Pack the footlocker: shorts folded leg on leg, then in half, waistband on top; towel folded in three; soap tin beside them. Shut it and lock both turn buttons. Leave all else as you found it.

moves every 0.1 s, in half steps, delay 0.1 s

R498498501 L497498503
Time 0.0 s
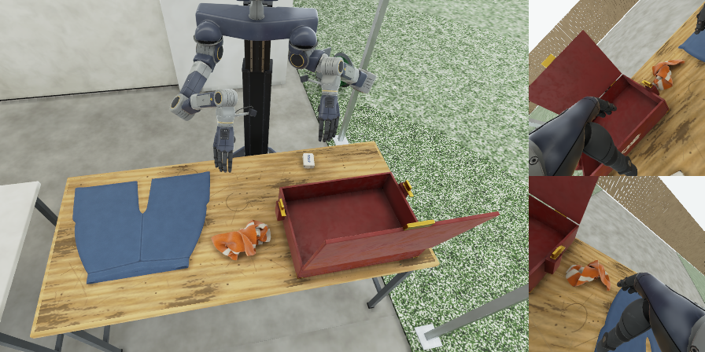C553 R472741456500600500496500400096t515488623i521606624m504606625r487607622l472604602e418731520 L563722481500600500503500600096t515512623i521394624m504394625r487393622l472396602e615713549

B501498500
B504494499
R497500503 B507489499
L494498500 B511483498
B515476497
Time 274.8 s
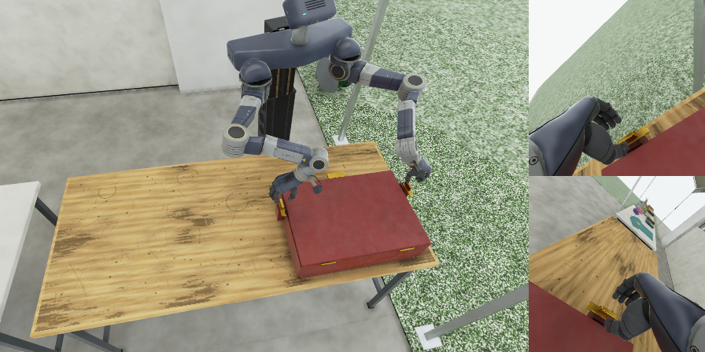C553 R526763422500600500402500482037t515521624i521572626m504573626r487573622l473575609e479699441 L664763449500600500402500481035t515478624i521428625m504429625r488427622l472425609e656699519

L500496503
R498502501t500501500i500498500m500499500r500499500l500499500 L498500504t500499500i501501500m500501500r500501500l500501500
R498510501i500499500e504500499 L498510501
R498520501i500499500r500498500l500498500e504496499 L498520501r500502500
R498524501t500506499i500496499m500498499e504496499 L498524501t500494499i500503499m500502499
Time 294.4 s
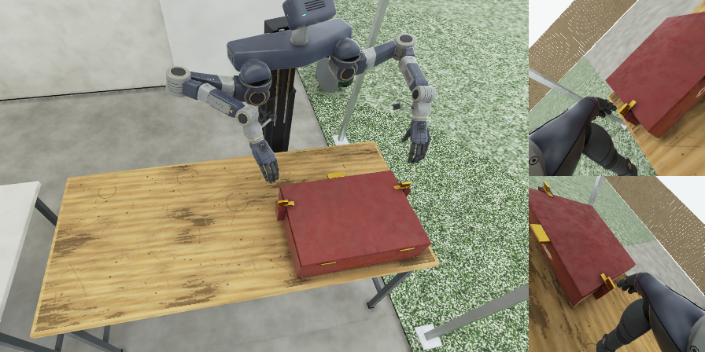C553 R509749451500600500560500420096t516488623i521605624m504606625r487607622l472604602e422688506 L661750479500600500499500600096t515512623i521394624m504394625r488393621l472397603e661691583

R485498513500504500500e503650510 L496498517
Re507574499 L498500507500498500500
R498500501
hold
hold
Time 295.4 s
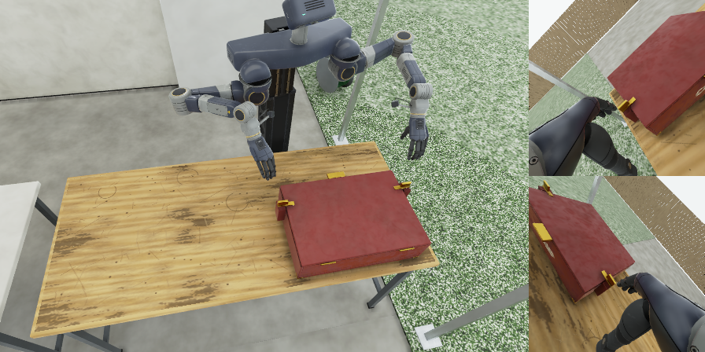C553 R507749454500600500558500419096t516488623i521606624m504606625r487607622l472604602e422714508 L661749483500600500495500600096t515512623i521394624m504394626r488393621l472397603e660690586

hold
hold
hold
hold
hold
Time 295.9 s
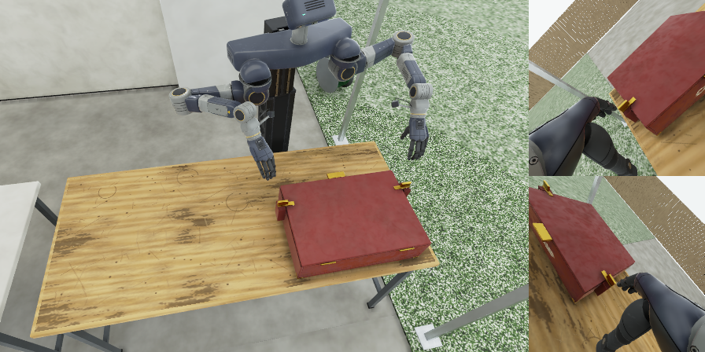C553 R507749454500600500558500419096t516488623i521606624m504606625r487607622l472604602e422714508 L661749483500600500495500600096t515512623i521394624m504394626r488393621l472397603e660690586

hold
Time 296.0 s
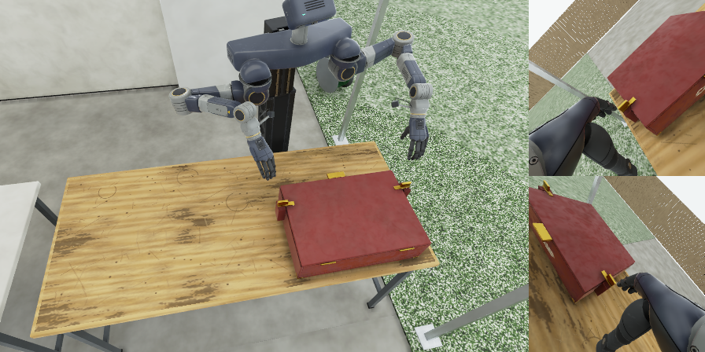C553 R507749454500600500558500419096t516488623i521606624m504606625r487607622l472604602e422714508 L661749483500600500495500600096t515512623i521394624m504394626r488393621l472397603e660690586

hold
hold
hold
hold
hold
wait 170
done
